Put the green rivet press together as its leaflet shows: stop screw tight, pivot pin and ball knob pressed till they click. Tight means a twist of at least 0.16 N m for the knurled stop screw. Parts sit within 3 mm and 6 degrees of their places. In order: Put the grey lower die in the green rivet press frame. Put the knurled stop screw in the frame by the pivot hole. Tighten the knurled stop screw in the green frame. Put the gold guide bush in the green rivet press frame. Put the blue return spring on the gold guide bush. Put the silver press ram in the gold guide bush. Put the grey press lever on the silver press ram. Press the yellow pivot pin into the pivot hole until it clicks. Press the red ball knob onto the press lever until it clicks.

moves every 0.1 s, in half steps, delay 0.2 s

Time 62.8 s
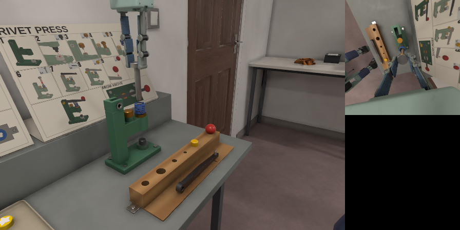C522 R473523400501600500419500559033e538444342

R502512498
R502526498500502500500
R500534498
R500534498
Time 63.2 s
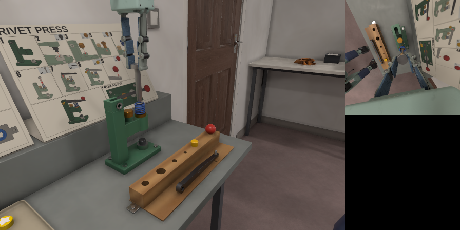C522 R473526400500600500420500559033e538445342

R500536498
R500536500
R500538500
R500542500
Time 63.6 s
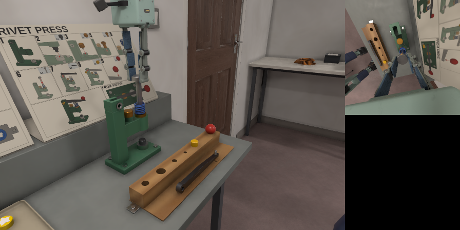C522 R473534399501600500420500560033e536448341

R500544500502500500500
R500546500
R500540500
R500532500e497508507
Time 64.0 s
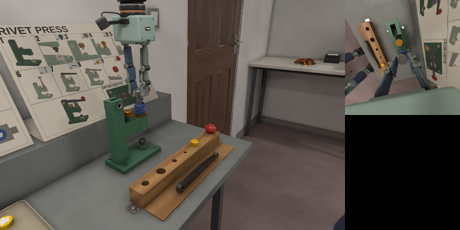C522 R473544399500600501420500560033e534451340

R500516500e499502506
hold
hold
hold
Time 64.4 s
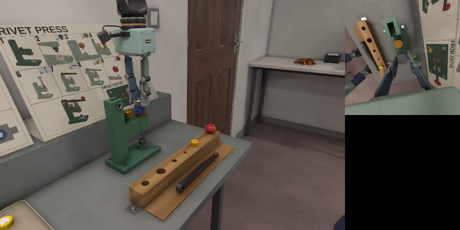C522 R473549399500600501420500560033e533453341

R500500500500500500511
hold
hold
hold
hold
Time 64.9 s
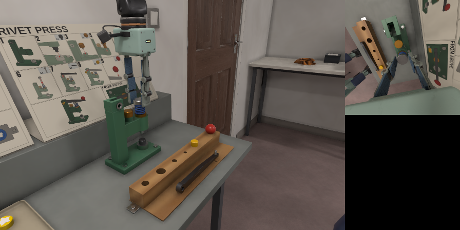C522 R473549399500600501420500560044e533453341

hold
R502480500
R502462498
R510460492
R519468485
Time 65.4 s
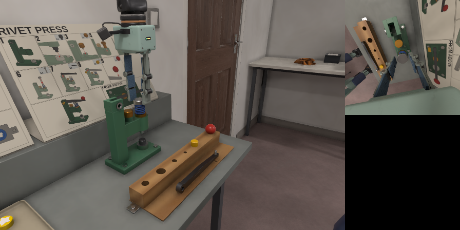C522 R473545399500600501420500560044e534451341

R538482473
R555494460500500500476
R567508448
R574522441
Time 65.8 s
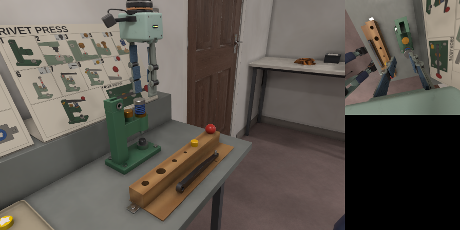C522 R481540394500600501420499560042e540442334

R572540445498500498500
R569554448
R562560451
R560564450
